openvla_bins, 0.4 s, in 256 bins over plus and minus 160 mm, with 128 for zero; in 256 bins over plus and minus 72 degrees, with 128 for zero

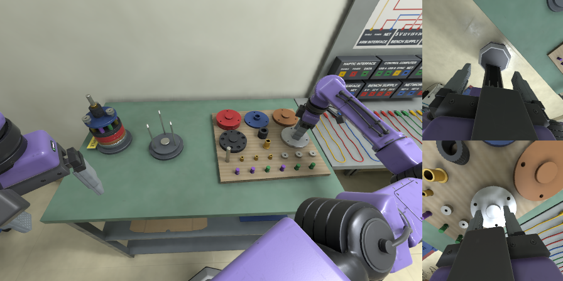R 349 -34 740, -10 62 78, 43 -68 60, 48. L -239 99 294, 0 66 75, 82 -42 37, 94. Base. Head -34 49. Camera 592, 0 -66 -75

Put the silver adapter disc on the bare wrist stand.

128 131 131 128 128 128 130 128 128 128 128 128 128 255 128 128 128 128 128
